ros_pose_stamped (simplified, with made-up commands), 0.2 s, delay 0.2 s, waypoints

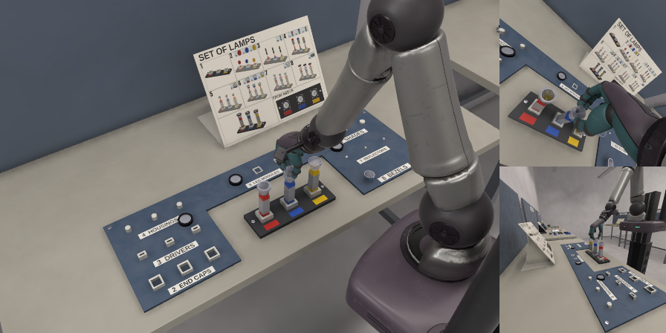R 471 -27 143, 0 -4 -100, 98 -18 0, 23, tips 15 27 124, 23 66 125, 6 66 126, -10 42 59, -21 41 53. Camera -89 574 962, 55 -46 -70, -67 -75 -3
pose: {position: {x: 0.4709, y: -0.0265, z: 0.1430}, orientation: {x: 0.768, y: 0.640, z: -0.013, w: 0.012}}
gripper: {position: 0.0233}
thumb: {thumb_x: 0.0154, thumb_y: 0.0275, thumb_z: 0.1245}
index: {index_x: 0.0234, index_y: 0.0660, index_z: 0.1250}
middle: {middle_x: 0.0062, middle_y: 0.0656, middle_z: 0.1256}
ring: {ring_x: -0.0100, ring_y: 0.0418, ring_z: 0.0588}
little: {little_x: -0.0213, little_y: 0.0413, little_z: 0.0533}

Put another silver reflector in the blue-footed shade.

pose: {position: {x: 0.4708, y: -0.0266, z: 0.1439}, orientation: {x: 0.768, y: 0.640, z: -0.013, w: 0.012}}
gripper: {position: 0.0300}
thumb: {thumb_x: 0.0154, thumb_y: 0.0229, thumb_z: 0.1247}
index: {index_x: 0.0236, index_y: 0.0707, index_z: 0.1252}
middle: {middle_x: 0.0062, middle_y: 0.0700, middle_z: 0.1258}
ring: {ring_x: -0.0102, ring_y: 0.0420, ring_z: 0.0587}
little: {little_x: -0.0208, little_y: 0.0413, little_z: 0.0531}
